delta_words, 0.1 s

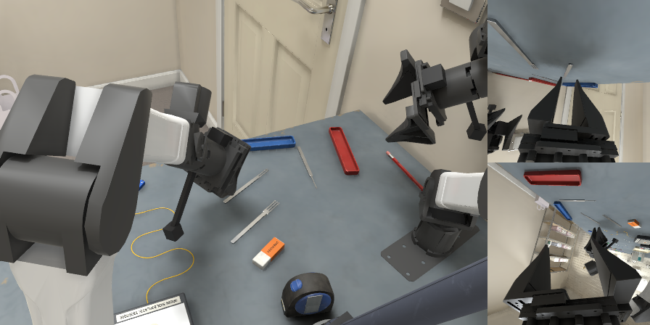R 275 425 596, -75 59 31, -6 41 -91, 75. L -15 549 539, 49 69 54, -74 0 67, 24. Camera 583, 2 67 74, 100 -3 0

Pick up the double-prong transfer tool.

L right 5 down 7 away 3 cw 1
